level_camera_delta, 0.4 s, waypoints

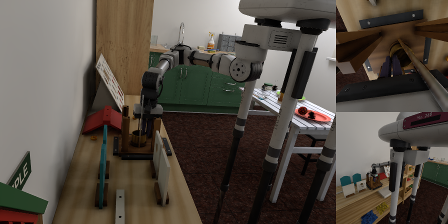R -42 462 960, -2 100 -2, -96 -2 -26, 6. Base. Camera 528, 4 35 94, 99 -11 0

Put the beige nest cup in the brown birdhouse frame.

R500509500500500500494 B500500500
